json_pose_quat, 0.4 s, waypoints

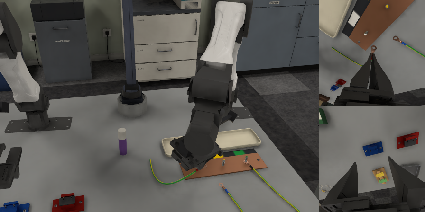R 399 -296 115, -4 2 -100, -3 100 2, 75. L 355 153 56, -7 -17 -98, 83 53 -16, 4. Camera 907 -19 594, -84 10 -54, 12 99 1
{"right": {"position": [0.399, -0.296, 0.115], "rotation": [0.018, 0.015, -1.000, -0.008], "gripper": 0.075}, "left": {"position": [0.355, 0.153, 0.056], "rotation": [0.009, 0.477, 0.874, -0.094], "gripper": 0.004}}

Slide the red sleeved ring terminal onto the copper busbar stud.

{"left": {"position": [0.328, 0.152, 0.049], "rotation": [-0.015, 0.650, 0.754, -0.091], "gripper": 0.000}}
